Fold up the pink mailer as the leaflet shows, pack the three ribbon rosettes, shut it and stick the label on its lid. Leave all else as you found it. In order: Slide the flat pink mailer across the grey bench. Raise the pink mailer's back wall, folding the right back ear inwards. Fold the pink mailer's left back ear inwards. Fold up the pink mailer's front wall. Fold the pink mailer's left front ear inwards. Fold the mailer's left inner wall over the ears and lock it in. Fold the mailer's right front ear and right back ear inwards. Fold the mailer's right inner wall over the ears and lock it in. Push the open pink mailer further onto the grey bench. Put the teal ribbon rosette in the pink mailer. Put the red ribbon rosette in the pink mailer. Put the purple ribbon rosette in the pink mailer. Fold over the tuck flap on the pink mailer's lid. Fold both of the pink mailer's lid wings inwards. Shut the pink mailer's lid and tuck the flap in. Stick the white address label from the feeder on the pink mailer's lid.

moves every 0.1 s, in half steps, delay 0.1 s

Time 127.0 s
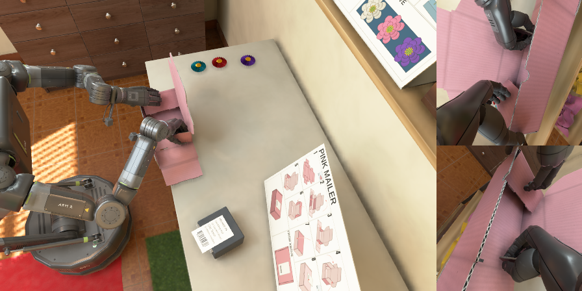C558 R463765421537592491499510599000t513535624i518546621m505548623r488549621l473549609e416747337 L430752459514582555401509511077t515499624i521406625m504407625r488407622l472406607e360748490

L512510521497540505500t500497500i500503500m500503500r500502500l500502501
L519510520498540507500t500497500i499502500m500501500r500503500l500503501
L524508519498538507500t500488501i499506501m500503501r500506500l501505502
L527508517498534504500t501475498i499514500m500507500r500506500l501505501
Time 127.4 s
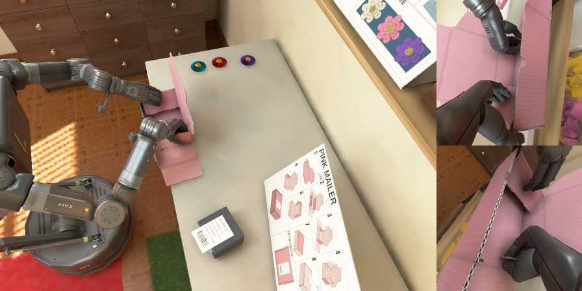C558 R463765421537592491499510599000t513535624i518546621m505548623r488549621l473549609e416747337 L431753462526584548408506539075t515497624i522407625m504408625r488408622l472407608e352747499

L527510514498530501500t502463495i499520500m500511500l500503501
L529512513498528501500t502470494i499518499m500510499r500503500l500502500
L532512510500528500500t503475493i499522497m500514499r500504500l500504500
L535512508500528500500t504478493i500519496m500514498r500509500l500509500
